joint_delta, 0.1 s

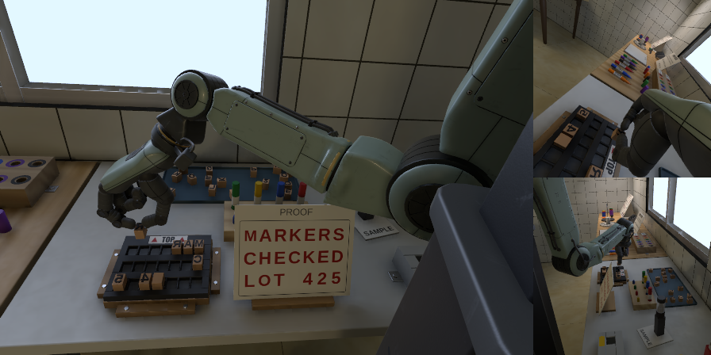R joints -72 3 97 20 -73 -32, 144 485 71, -4 -6 -100, -25 97 -5, 2, tips 22 41 128, 24 70 131, 9 54 76, -13 52 67. Torso joints 730. Base. Camera -239 199 470, 83 14 -54, 22 -97 8

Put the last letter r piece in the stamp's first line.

R501500488524491465498t501508496i501493496m500499501r500500500 B500500500
